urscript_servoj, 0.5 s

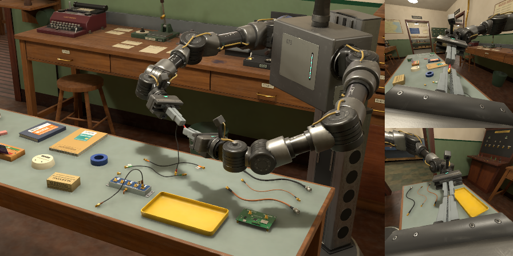R joints 89 3 -115 44 14 57 80, 666 113 202, -16 94 -29, 94 24 26, 1. L joints 77 44 -102 77 19 43 69, 660 158 182, 23 -97 2, -94 -23 -26, 7. Torso joints 661. Camera 1331 1505 849, -42 -82 -40, -89 45 2
servoj([1.5589, 0.0560, -2.0047, 0.7760, 0.2431, 0.9936, 1.3957]) # right
rq_move(252) # right
servoj([1.3410, 0.7683, -1.7734, 1.3480, 0.3346, 0.7533, 1.2094]) # left
rq_move(238) # left
set_torso([0.661])

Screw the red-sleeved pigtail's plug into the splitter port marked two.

servoj([1.5580, 0.0562, -2.0028, 0.7760, 0.2441, 0.9936, 1.3959]) # right
rq_move(255) # right
servoj([1.3436, 0.7682, -1.7761, 1.3492, 0.3314, 0.7507, 1.2081]) # left
rq_move(254) # left
